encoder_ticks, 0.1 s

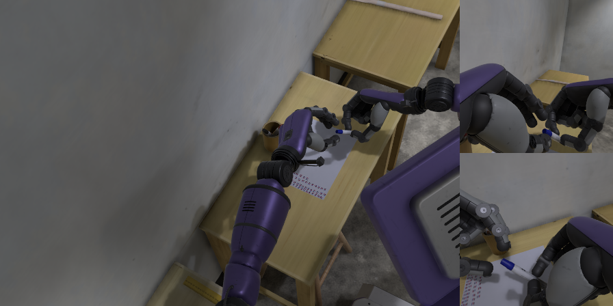R joints -37 51 29 131 53 -44 65, 564 -533 812, 31 62 -72, 85 -52 -7, 0, tips 29 64 195, 31 97 198, 12 77 117, -18 73 104, -38 71 94. L joints 72 -5 -87 72 92 -22 19, 604 -467 888, -40 -61 -68, -62 73 -29, 28, tips 26 -55 217, 41 -109 219, 11 -109 219, -17 -70 116, -37 -68 104. Torso joints 411. Camera 195 469 2432, 37 -39 -85, -85 -51 -14
1629,2629,2380,3539,2654,1553,2793,0,29,64,195,31,97,198,12,77,117,-18,73,104,-38,71,94,2871,1991,1062,2870,3099,1795,2264,28,26,-55,217,41,-109,219,11,-109,219,-17,-70,116,-37,-68,104,411

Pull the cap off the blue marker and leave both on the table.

1629,2630,2383,3540,2656,1552,2793,0,29,67,194,32,94,197,12,77,117,-18,73,104,-37,70,95,2869,1981,1029,2872,3056,1843,2313,28,26,-55,217,42,-108,219,11,-109,219,-18,-70,116,-37,-68,104,410
